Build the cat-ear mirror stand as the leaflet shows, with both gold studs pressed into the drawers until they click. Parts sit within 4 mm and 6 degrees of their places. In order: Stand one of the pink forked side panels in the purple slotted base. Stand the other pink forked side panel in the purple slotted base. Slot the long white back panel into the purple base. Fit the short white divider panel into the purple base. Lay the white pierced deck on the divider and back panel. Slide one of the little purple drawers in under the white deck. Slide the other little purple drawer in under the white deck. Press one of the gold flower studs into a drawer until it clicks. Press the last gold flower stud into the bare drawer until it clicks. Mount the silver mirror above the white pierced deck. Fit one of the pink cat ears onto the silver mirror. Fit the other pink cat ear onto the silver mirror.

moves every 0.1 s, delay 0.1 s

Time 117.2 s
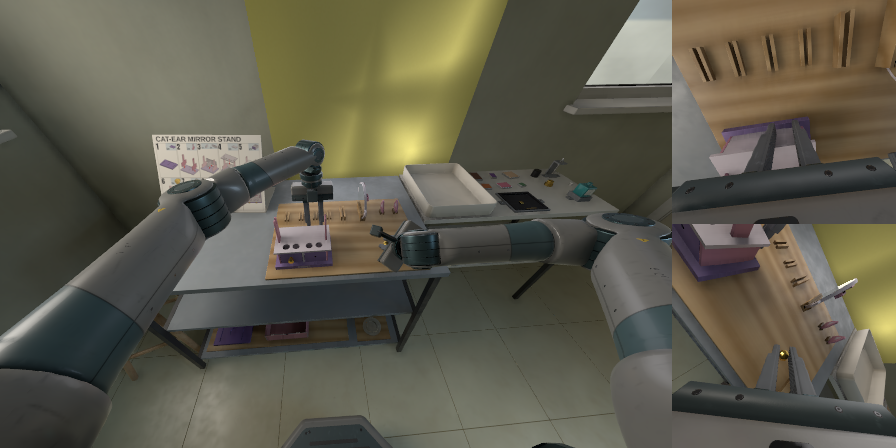C542 R536637374495571571543438565016e622576322 L483641393502598479600500506030e431571338 E497542

R449499474503458458500
R449500475502458458500
R449501476502458457500e429468537
R449503478503458457500e423466533
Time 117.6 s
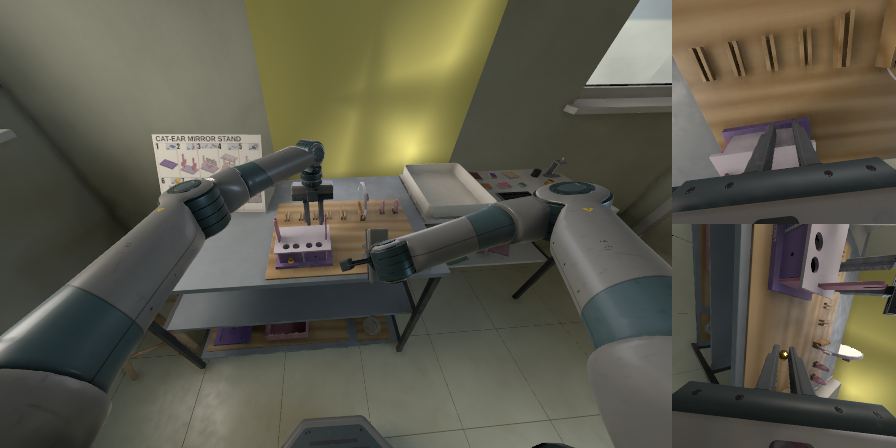C542 R522637367495571571488429570016e608569332 L483640393502598479600500506030e432571338 E497542

R449504480503458458500e421464528
R449505480503458458500
R450505481503459458500
R450505481503459459500
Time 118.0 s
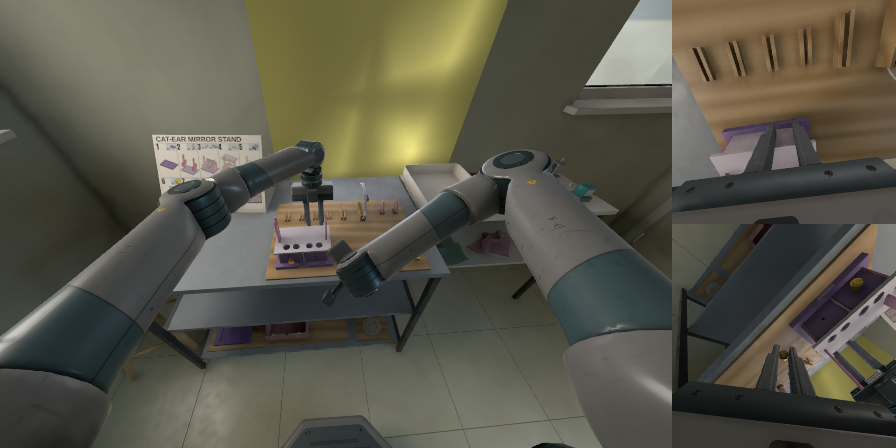C542 R504639360495571571425451544016e577556343 L483641393502598479600500506030e432572338 E497542

R451505482502460460500
R456504483502464464500
R463503487502469469500
R473502496501478478500
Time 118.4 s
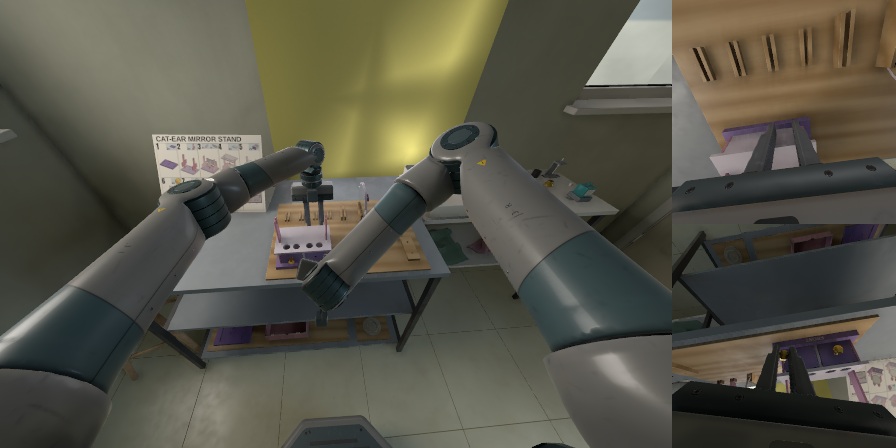C542 R490640355496571571401487507016e553546344 L483641393502598479600500506030e432571338 E497542

R482502505501486486500
R491501510500492493500
R496501510500496497500
R498499507
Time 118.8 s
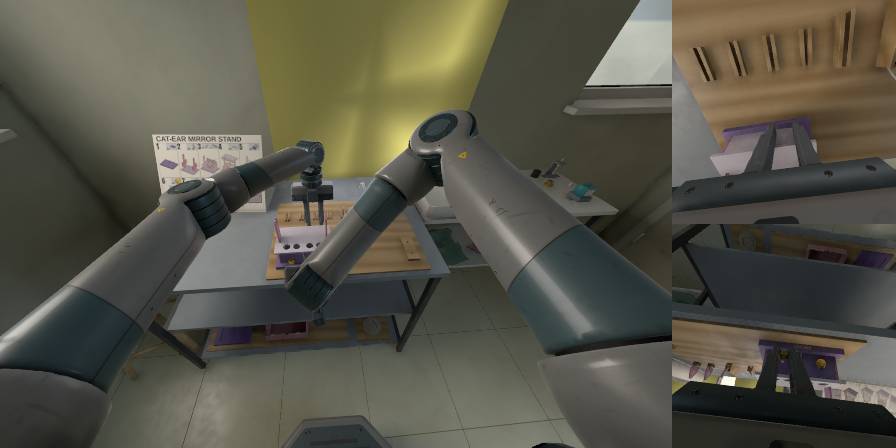C542 R485641358496571570400499494016e548543343 L483641393502598479600500506030e432571338 E497542

hold
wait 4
R501499499
R502500499
hold
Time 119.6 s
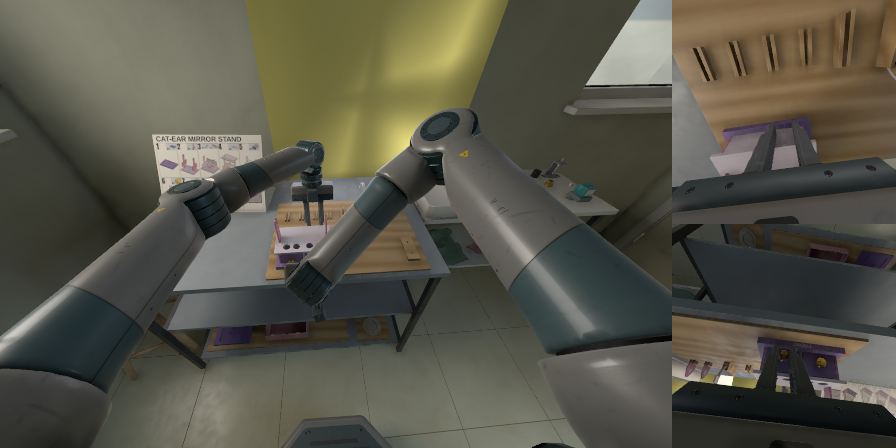C542 R485641359495571570400500494016e548543343 L483641393502598479600500506030e432571338 E497542

hold
hold
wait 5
R500498500500499500500
R500497501
